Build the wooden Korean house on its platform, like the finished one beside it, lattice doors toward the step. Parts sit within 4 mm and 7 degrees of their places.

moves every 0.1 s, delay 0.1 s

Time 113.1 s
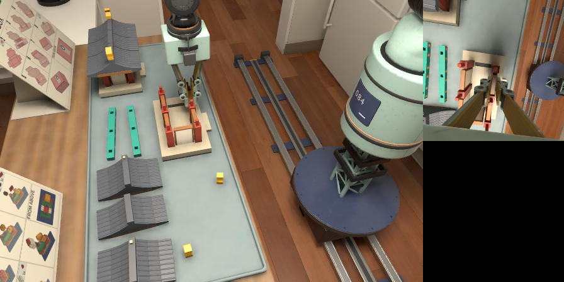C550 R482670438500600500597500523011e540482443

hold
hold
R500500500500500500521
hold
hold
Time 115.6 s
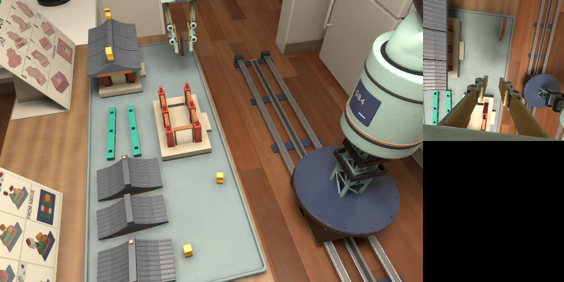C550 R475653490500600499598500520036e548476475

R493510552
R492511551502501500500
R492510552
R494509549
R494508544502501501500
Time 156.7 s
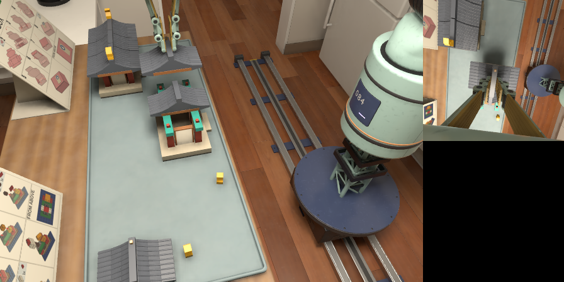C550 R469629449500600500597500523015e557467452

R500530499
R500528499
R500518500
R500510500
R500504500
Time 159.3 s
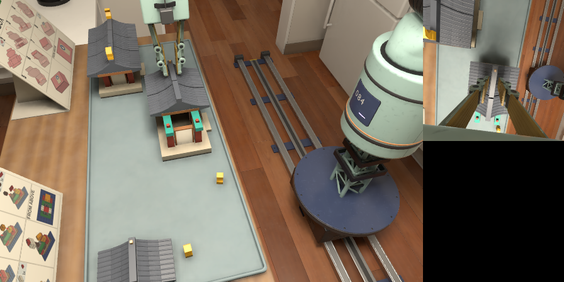C550 R469646448500600500597500523035e548474450

hold
R500499500
R500491500
R500481499
R500479492
R498484483
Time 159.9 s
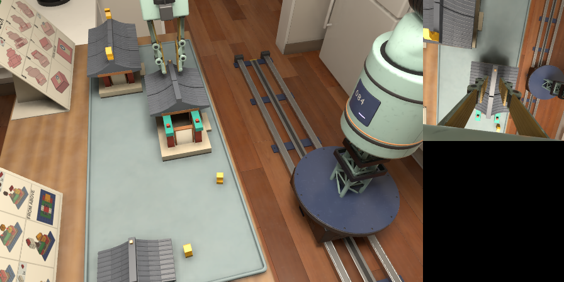C550 R469642448500600500597500523036e550472450

R496492468500500500500
R495495456
R495499450
R495503450
R495506450499501500500
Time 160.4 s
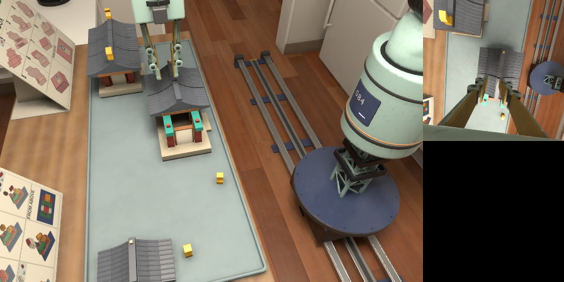C550 R467637430500600501597500523036e552471440

R494508450
R494510450
R494511449499500500504
R495513449
R495513449498500501500
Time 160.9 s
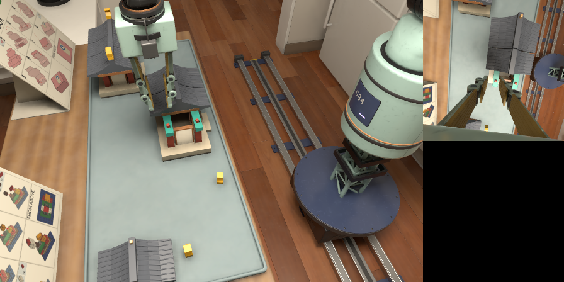C550 R465642403501600501598499521036e548478425

R495514450
R495514450
R494515450
R494515450
R495515450499501501500
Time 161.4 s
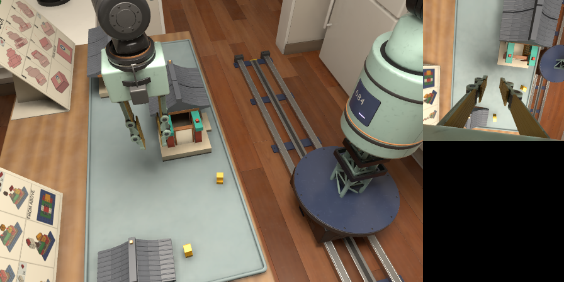C550 R462649375501600501598499521040e544487408

R495516449
R495515449
R494515450498500501500
R494514450
R494514450
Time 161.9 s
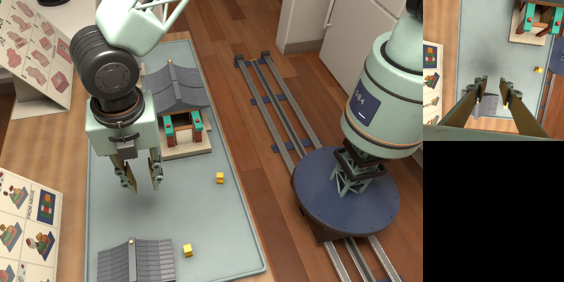C550 R460657348501600502598499520040e540499391

R495512450
R494511451498501501500
R494509455
R495508461
R497505472
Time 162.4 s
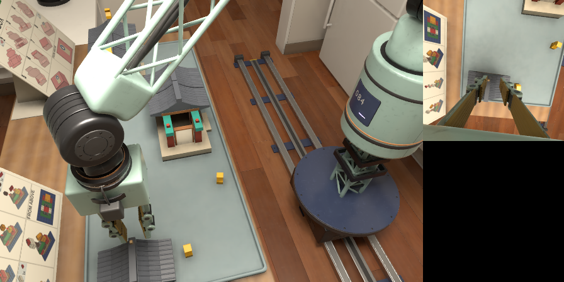C550 R457663322501600501598499519040e538514376

R498503482
R499501492
hold
hold
R500500501
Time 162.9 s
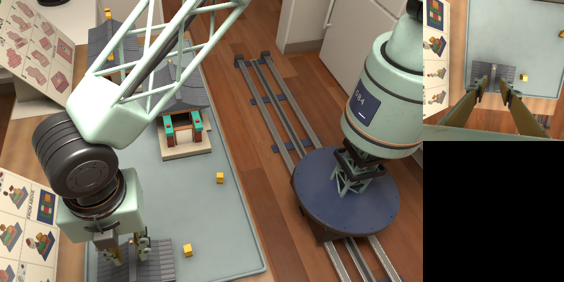C550 R456665313500600501598500519040e538519371

R500501500
R499505500
R499510501
R499515501
R500516500
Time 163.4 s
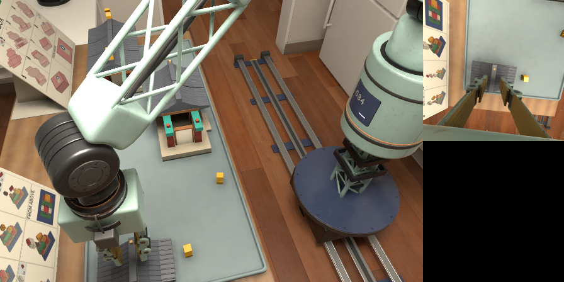C550 R456667313500600500598500519040e537520371

R500513500
R500509500500499500469
hold
hold
hold
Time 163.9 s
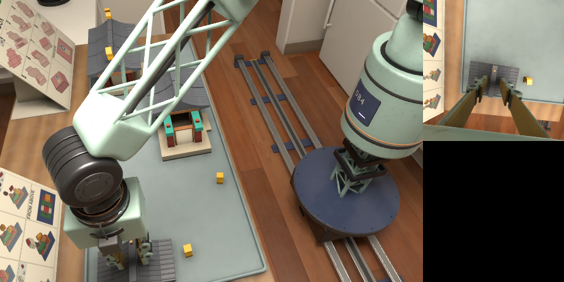C550 R456673313500600500598500520034e536523370

R500500500
hold
R500500500
R500493500
R500484501
R502474507500493500500
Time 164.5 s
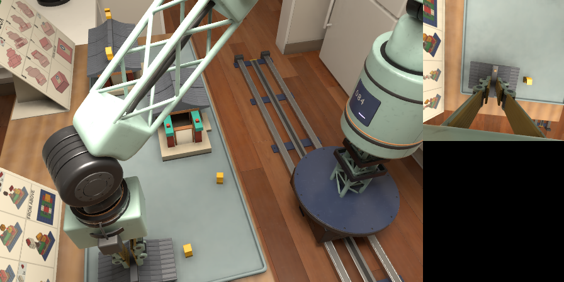C550 R456672313500600500598500520015e536522370

R504471515500485500500
R508472525500475500500
R510475533501467499500
R511478537501463499500
R510480537501463499500
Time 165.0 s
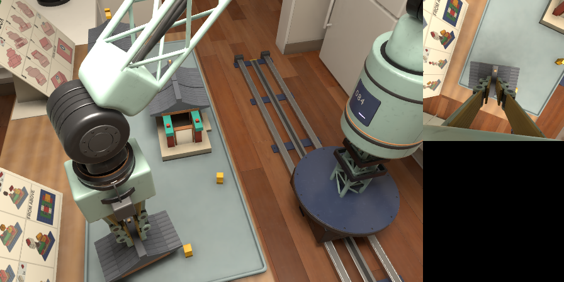C550 R458658323499600499585502553015e541508378

R510481536502463499500
R510482536502463499500
R510483536502463499500
R510484536502463498500
R510485537502463499500
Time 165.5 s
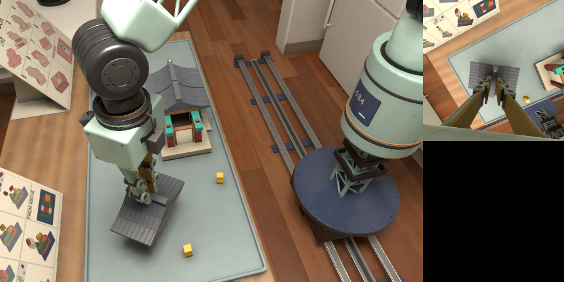C550 R464649343499600499530502595015e547493391

R510486537501463499500
R511486536501463499500
R510487536502463499500
R510488536502463499500
R510489536501463499500
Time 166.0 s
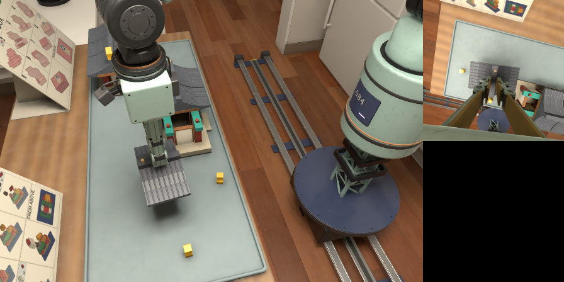C550 R470641362499600499461501592015e552481403

R510490536501463499500
R510491536502464500500
R510493535502465500500
R510494534502464499500
R510495534501464499500
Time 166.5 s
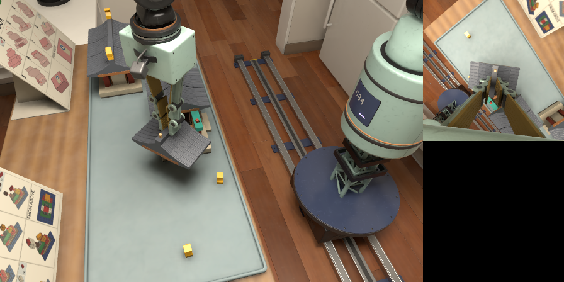C550 R475637382499600499411499546015e557473415

R510496534501466499500
R509499533501467500500
R507502526501473500500
R505505518501481499500
R503510509502490499500
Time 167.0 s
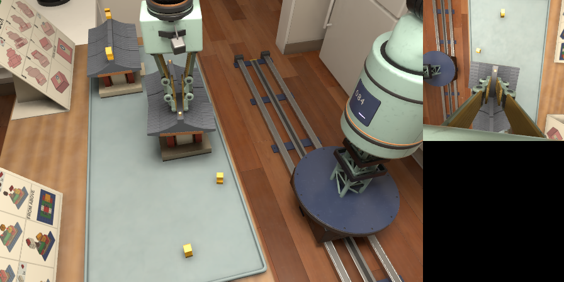C550 R480636399499600499401499486015e560468425

R501515503502496500500
R500515500501499500500
R500510500
R500504500
hold
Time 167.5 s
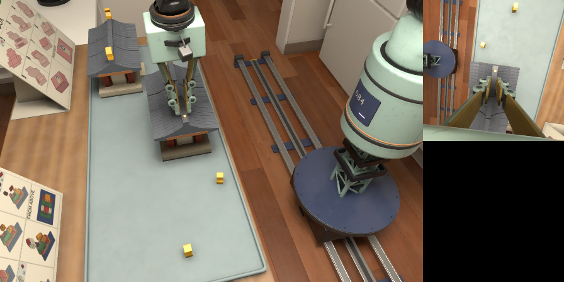C550 R480642401500600500403500477015e557471424

R501500500
hold
hold
R499500501
R498500503500501500500
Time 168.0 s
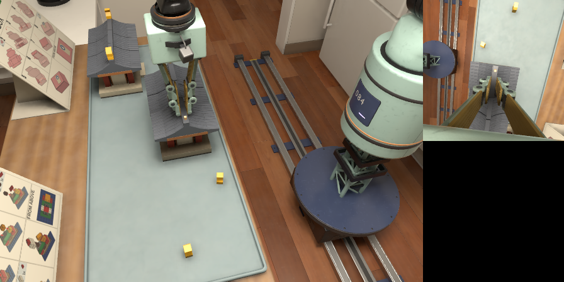C550 R481643401500600500403500477015e556471424

R498501504
R499502502
R499504500
R500504500
R500504500
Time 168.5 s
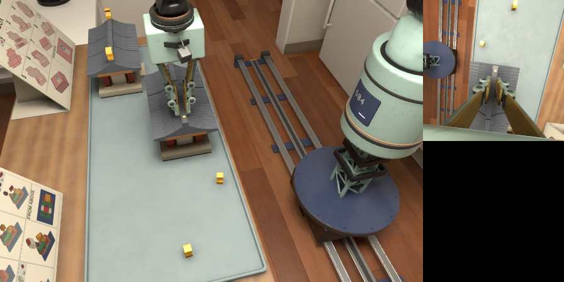C550 R480644402500600500402500478015e555472425

R500503500
R500503500
hold
hold
R500500500500500500520
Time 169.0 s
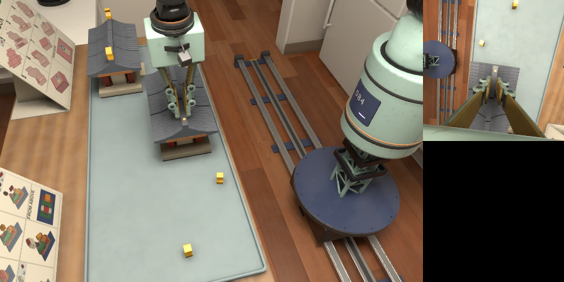C550 R480646402500600500402500478015e554473424

hold
hold
hold
hold
hold
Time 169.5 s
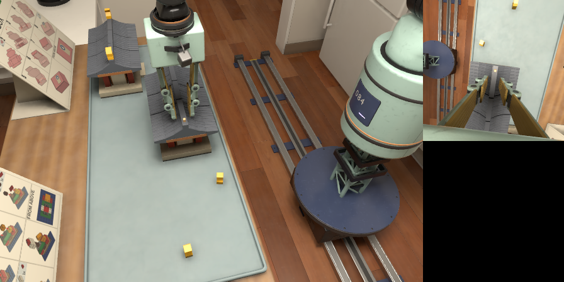C550 R480646402500600500402500478036e554473424

R500497500
R500485500
R501473499
R505472495500501500500
R510479489500503500500
R518487480500505500500
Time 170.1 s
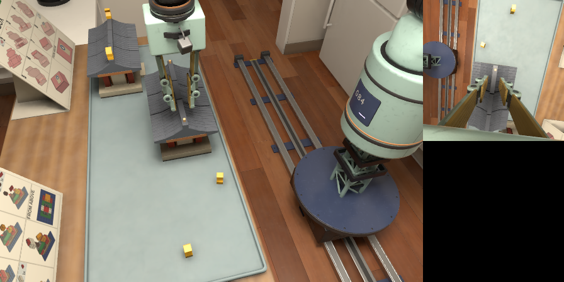C550 R481637402500600500402500478036e560468425

R524493473500506500506
R527501469500507499500
R527508469500507499500
R527516469500507499500
R527524470499507499500
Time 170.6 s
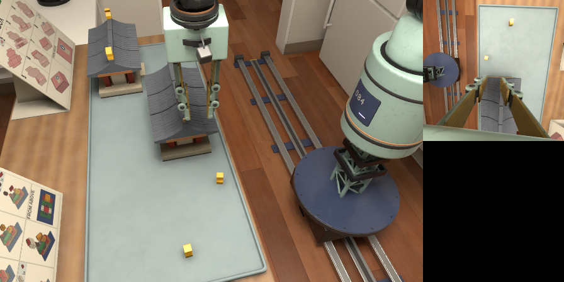C550 R493635388499600501401499490042e568464418

R524535473499507499500
R520544477499506499500
R514550483
R509551490498502500500
R505547496
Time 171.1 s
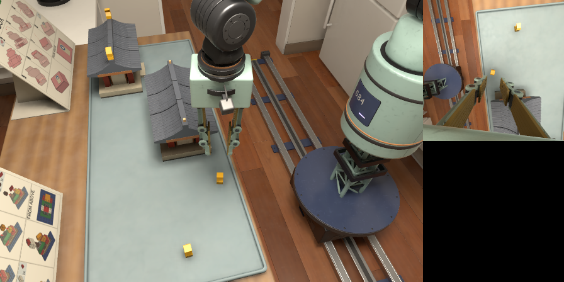C550 R505655374500600502400500501042e563472405

R501540499
R500528501499500500500
R500515501
R500505500
hold
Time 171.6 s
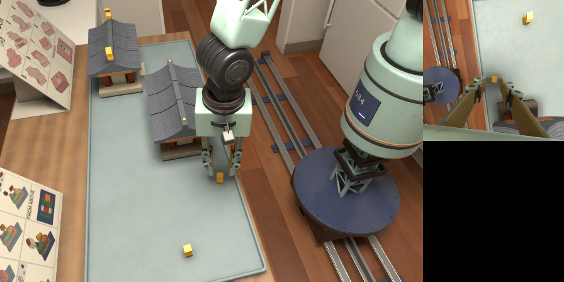C550 R506673373500600500400500502042e553483399

R500500500
hold
R500501500
R499506500
R497513500
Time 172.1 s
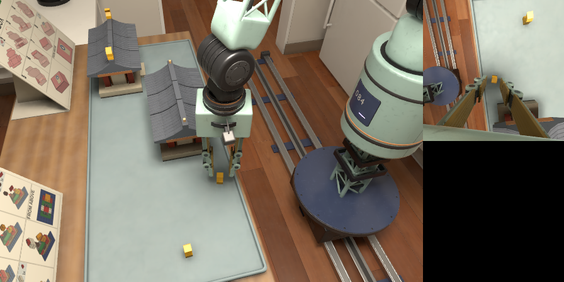C550 R506674373500600500400500502042e553483399

R497518500
R498518501500501500500
R499514501
R499509500
R500504500
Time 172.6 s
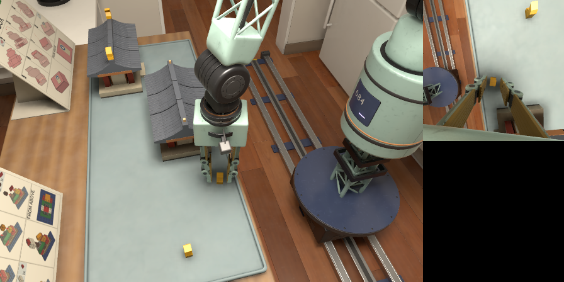C550 R505682374500600500400500503042e547489396

hold
hold
R500500500500500500468
hold
hold
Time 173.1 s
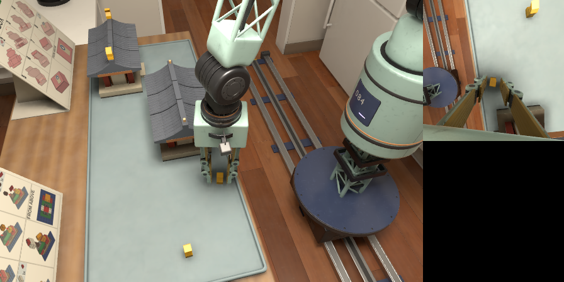C550 R505682374500600500400500503038e547490396

hold
hold
hold
R500499500
R500493500
R501485500
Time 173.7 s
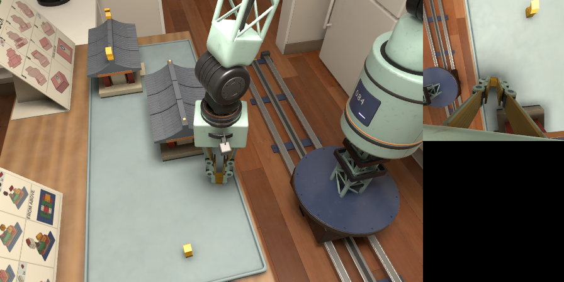C550 R505681374500600500400500503017e547489396

R501477500
R500472500
R500468500
R499466500
R500465500
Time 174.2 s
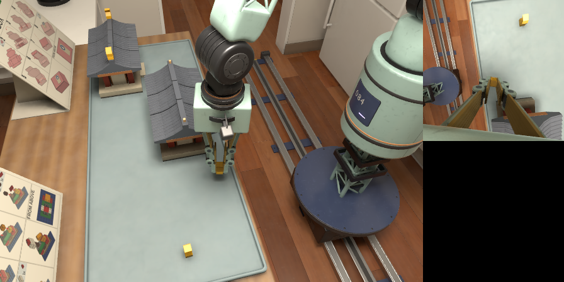C550 R505668374499600500400499503017e554481400

R499464501
R496464508500499499500
R492465517500498499500
R486468530500497499500
R482471540501497500500
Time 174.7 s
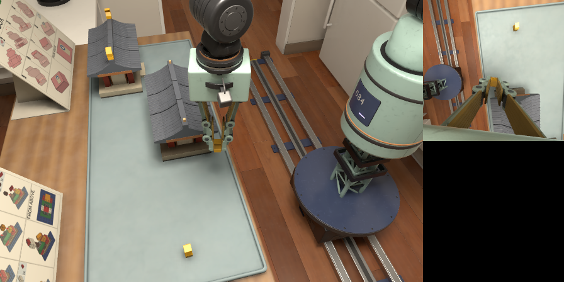C550 R502647381500600499400500500017e566468412

R479476546501496500500
R479479547501496500500
R479483547502496500500
R479485546502496500500
R478487546502496500500
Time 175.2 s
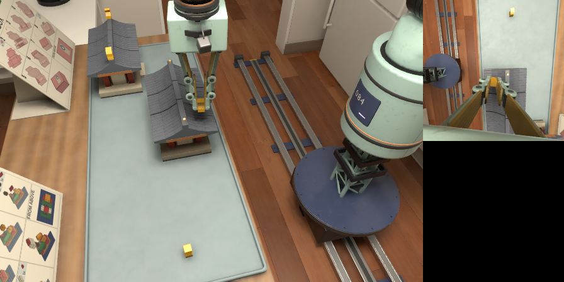C550 R490636405500600498400500493017e566463428

R478489547502496500500
R479491547502496501500
R479493546502496501500
R479495546502496501500
R479498547502496500500
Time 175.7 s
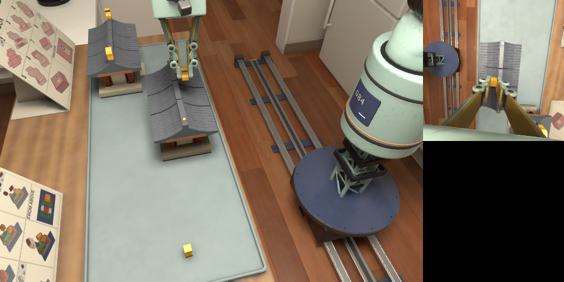C550 R480631427501600499401500486017e564463439

R479499547501496501500
R479500546501496501500
R481502541502496501500
R484505535502497501500
R488507525502498501500
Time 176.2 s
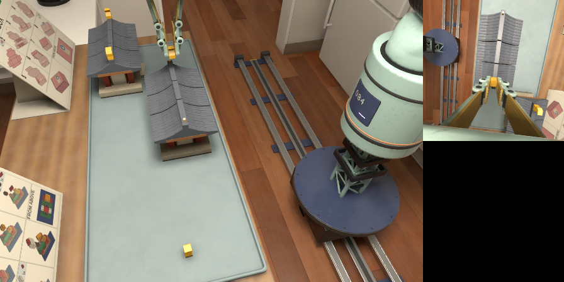C550 R469631453501600499402501478017e556468454

R493510516
R496514507501499501500
R499515502
R500511499
R500507499
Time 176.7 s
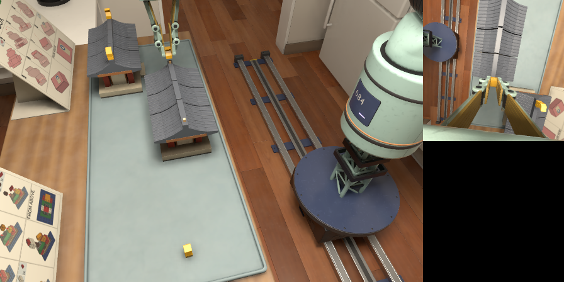C550 R467637457500600499403500477017e553471456

hold
R500502500
hold
hold
hold
R500502500
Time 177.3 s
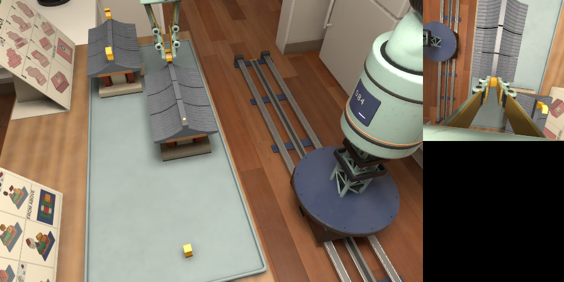C550 R467638457500600500403500477017e552471456

R500504500
R500504500
R500504500
R500504500
R500505500
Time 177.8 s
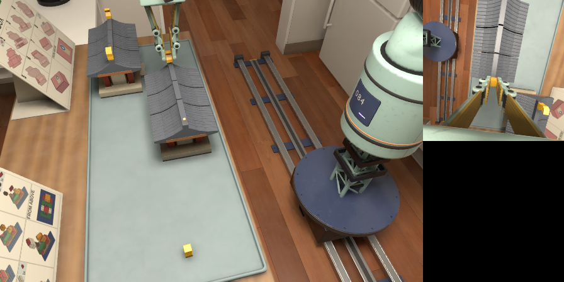C550 R467640457500600500403500477017e551472456

R500506500
R500505500
R500501500
hold
hold
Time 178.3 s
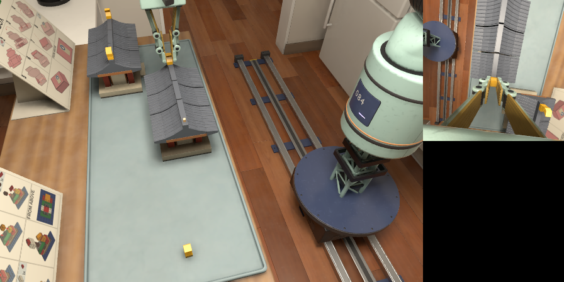C550 R467642457500600500403500477017e550473456

R500500500500500500521
hold
hold
hold
hold
hold
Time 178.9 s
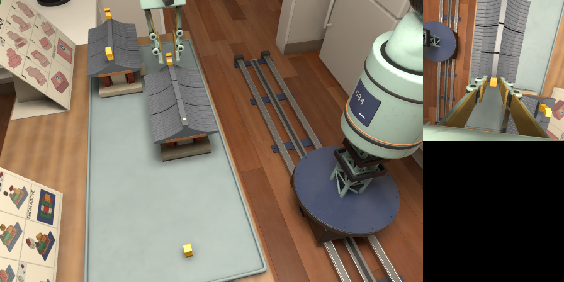C550 R467642457500600500403500477038e550473456

R500499496
R501498488
R503496477501499500500
R505495467
R506494459
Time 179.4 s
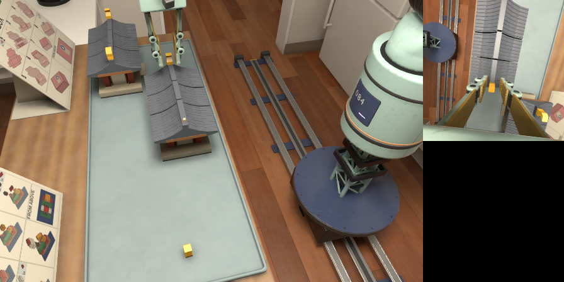C550 R467640450500600500403500476038e551472453

R506494457
R506494457499499500500
R506493457
R506493456499499499500
R505494456499499499500
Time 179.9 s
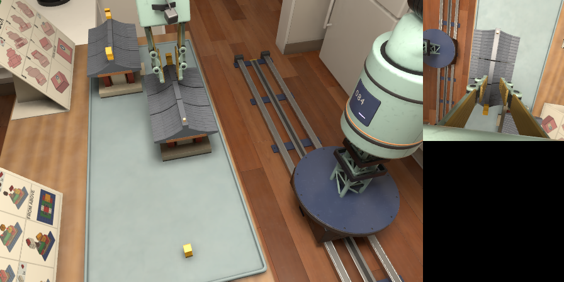C550 R471637427499600501403500475038e555470440

R505496457
R506496457498499500500
R506497456498499500504
R506499457
R506502457
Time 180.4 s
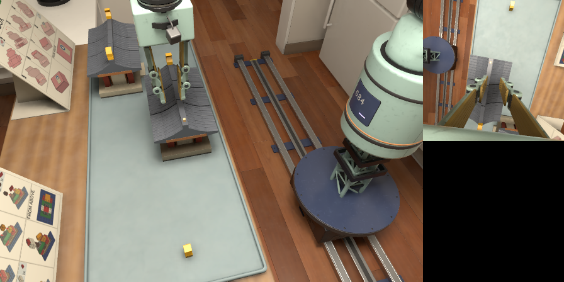C550 R474635403500600501403500474038e557469427

R506504457499499500500
R505506456
R505510456
R506515457498499499500
R506519457
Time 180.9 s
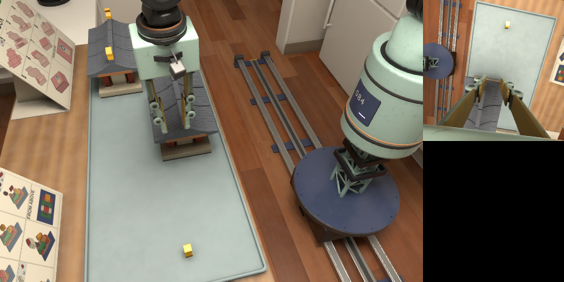C550 R478639378500600501404501473042e557474411

R505523457498499500500
R506527456
R506530456499499501500
R506531456
R506531457
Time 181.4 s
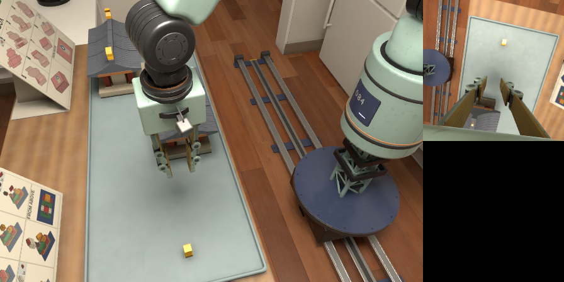C550 R481653354500600502404501471042e553485395

R505531457498499500500
R505529457
R506528457
R506524459498499501500
R505521464
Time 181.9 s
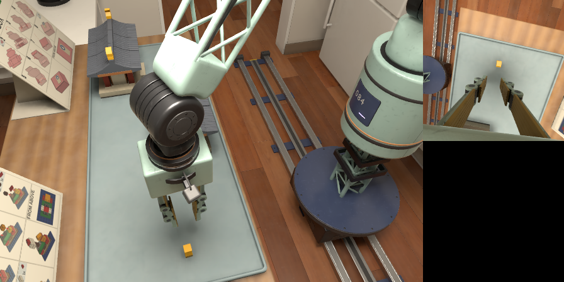C550 R484667333501600501405501470042e550496381

R504516473
R502509481
R501504490
hold
hold
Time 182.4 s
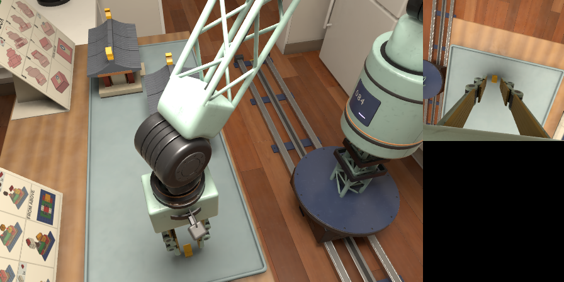C550 R486673322500600501405500470042e550503372

hold
R499500500500507500500
R499500500500515500500
R500500499500525500500
R500500500500533500500
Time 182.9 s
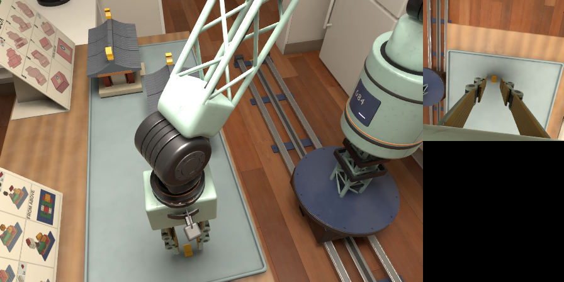C550 R486673322500600500401500485042e550503372

R499500500500537500500
R499500500500538500500
R499500499500539500500
R499500499500539500500
R499500500500539500500
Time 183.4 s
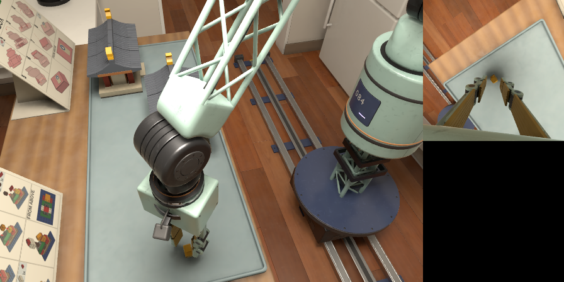C550 R485673321500600500415500553042e550503372

R500500500500538500500
R500500500500534500500
R500500500500529500500
R500500500500520500500
R499500500500513500500
